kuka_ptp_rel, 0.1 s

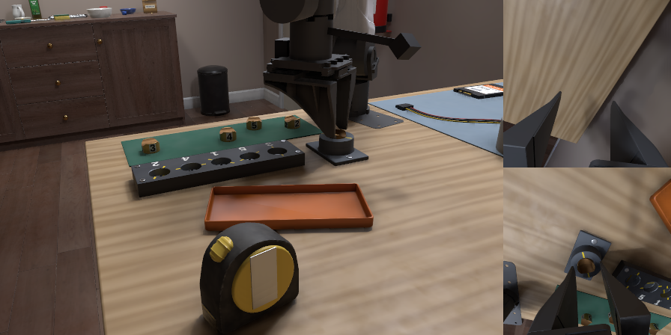R joints 29 -14 135 59 90 95, 218 -162 842, 1 0 -100, 91 41 1, 38. L joints 0 25 77 79 89 3, 395 294 911, -1 -2 -100, -5 100 -2, 75. Camera 615 268 1035, -47 -79 -40, -85 53 -4

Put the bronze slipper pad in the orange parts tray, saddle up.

R: PTP_REL {A1 0.00, A2 0.03, A3 0.22, A4 -0.25, A5 0.00, A6 0.00}
